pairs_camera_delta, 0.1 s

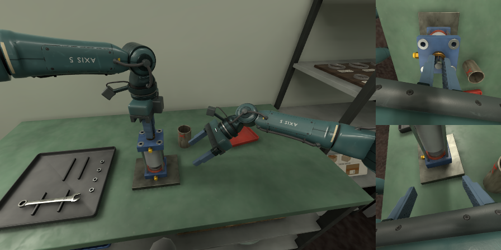R 23 91 552, -76 58 30, -13 -59 79, 85. L -112 21 481, -1 80 60, 9 -60 80, 15. Base. Camera 501, 0 -79 -61

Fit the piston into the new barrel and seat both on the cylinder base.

R: position x=+0 y=+0 z=+0 | L: position x=+0 y=+4 z=+3 rotation rx=+0.1 ry=-0.1 rz=+0.0 grip=-15 | base forward=+0 left=+0 turn_left=+0.0
